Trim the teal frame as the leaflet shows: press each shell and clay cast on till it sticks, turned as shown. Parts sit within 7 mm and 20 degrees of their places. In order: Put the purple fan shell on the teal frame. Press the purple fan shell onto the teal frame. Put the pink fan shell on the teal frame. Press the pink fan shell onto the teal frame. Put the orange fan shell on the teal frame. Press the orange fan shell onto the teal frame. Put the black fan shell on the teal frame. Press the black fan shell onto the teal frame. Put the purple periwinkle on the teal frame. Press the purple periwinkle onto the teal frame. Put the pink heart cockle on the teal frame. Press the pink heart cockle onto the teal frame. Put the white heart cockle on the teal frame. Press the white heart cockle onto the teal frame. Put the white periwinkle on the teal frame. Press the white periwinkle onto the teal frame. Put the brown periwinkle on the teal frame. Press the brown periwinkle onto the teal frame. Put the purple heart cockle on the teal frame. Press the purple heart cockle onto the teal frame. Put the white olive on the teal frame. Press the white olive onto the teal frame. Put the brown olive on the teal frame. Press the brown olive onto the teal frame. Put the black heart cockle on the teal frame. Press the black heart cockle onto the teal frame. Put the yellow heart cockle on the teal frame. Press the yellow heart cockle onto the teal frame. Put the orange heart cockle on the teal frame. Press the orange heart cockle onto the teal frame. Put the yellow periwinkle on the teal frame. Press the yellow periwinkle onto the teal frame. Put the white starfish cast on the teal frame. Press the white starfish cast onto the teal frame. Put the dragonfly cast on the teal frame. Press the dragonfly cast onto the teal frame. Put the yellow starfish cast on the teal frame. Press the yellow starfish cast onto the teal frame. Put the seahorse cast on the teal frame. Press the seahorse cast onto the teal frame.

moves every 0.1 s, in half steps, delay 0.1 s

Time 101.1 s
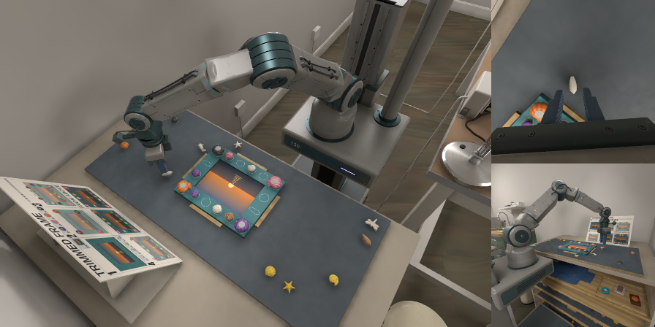C555 R427702390500600500479500598030e507606390

hold
hold
R501528498500498500500
R501554498
R500560500500498500500e484526485
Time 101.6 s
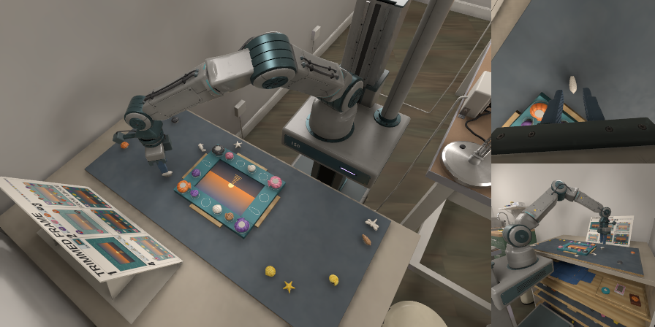C555 R427704390500600500478500598030e507607389

R500542500
R501522498
hold
hold
R500500500500500500470
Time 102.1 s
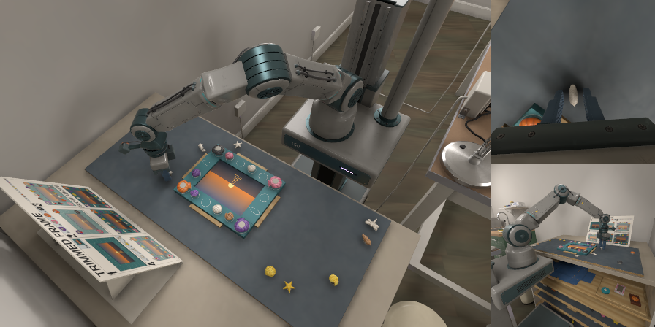C555 R427713389500600500477500597030e504611387

hold
hold
hold
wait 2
R500480500
R503460500
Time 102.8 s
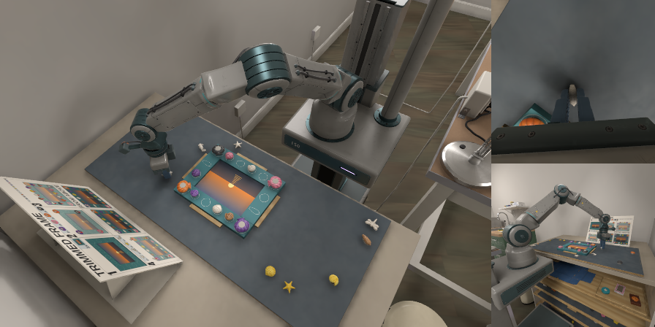C555 R427713389500600500477500597012e504611387

R514442495500504500500
R527438487500508500500
R545446476500516500500
R564462468501522498500
R580478460501528498500
